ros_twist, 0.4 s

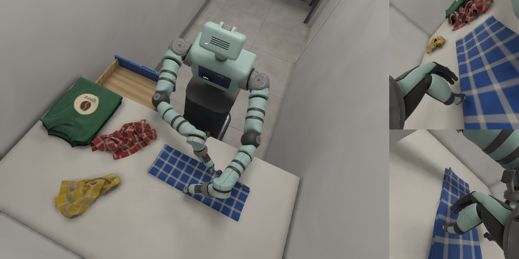R 577 165 865, 0 0 -100, 46 89 0, 35, tips 13 16 104, 18 63 105, 4 63 105. L 718 160 865, 0 0 -100, -38 92 0, 35, tips 13 -15 105, 18 -63 105, 3 -64 105. Base. Camera 935 153 1898, -44 -11 -89, -42 90 10

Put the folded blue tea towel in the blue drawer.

right_twist: {linear: {x: 0.002, y: 0.001, z: -0.024}, angular: {x: 0.00, y: 0.00, z: 0.00}}
right_gripper: {position: 0.035}
right_thumb: {thumb_x: 0.000, thumb_y: 0.000, thumb_z: 0.000}
right_index: {index_x: 0.000, index_y: 0.000, index_z: 0.000}
right_middle: {middle_x: 0.000, middle_y: 0.000, middle_z: 0.000}
left_twist: {linear: {x: 0.000, y: 0.001, z: -0.024}, angular: {x: 0.00, y: 0.00, z: 0.00}}
left_gripper: {position: 0.035}
left_thumb: {thumb_x: 0.000, thumb_y: 0.000, thumb_z: 0.000}
left_index: {index_x: 0.000, index_y: 0.000, index_z: 0.000}
left_middle: {middle_x: 0.000, middle_y: 0.000, middle_z: 0.000}
cmd_vel: {linear: {x: 0.000, y: 0.000}, angular: {z: 0.000}}
